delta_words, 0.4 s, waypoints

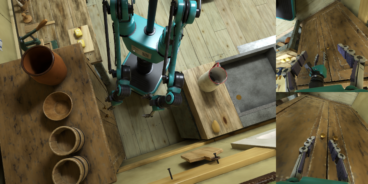R -189 1217 199, -45 88 -14, 29 0 -96, 47. L 38 1135 170, -57 82 -2, 4 0 -100, 100. Camera 1334, 0 97 23, 100 0 0

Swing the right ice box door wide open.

R left 5 down 11 near 2 close 3 L right 0
